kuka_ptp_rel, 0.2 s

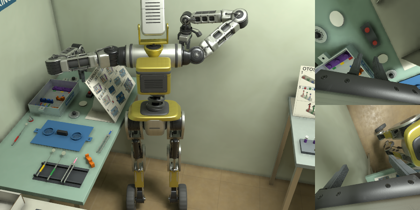R joints 148 54 -118 140 -53 81 4, 250 -181 1133, 0 0 -100, -94 34 0, 110. L joints 93 110 -105 123 -98 80 -44, 249 459 949, 0 1 -100, -85 -52 -1, 29. Torso joints 465. Base. Camera -1542 -44 2105, 79 1 -61, 1 -100 -1

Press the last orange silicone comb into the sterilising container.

R: PTP_REL {A1 -0.06, A2 -0.02, A3 -0.02, A4 -0.04, A5 -0.05, A6 -0.04, A7 -0.02}
L: PTP_REL {A1 -0.02, A2 0.04, A3 0.05, A4 0.04, A5 -0.01, A6 0.03, A7 0.00}
SET_base({forward -15.3, left -0.8, turn_left 3.95})
